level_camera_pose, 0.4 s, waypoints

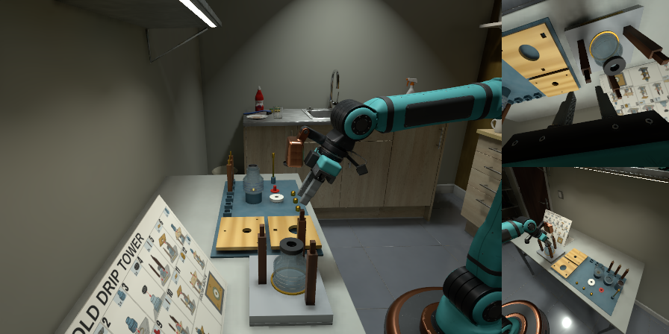R 129 334 714, -48 88 0, -2 -1 -100, 37. Camera 562, -1 33 94, 100 2 0
R532583428452588500498499400037

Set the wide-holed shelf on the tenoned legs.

R536586440459591506471493405037
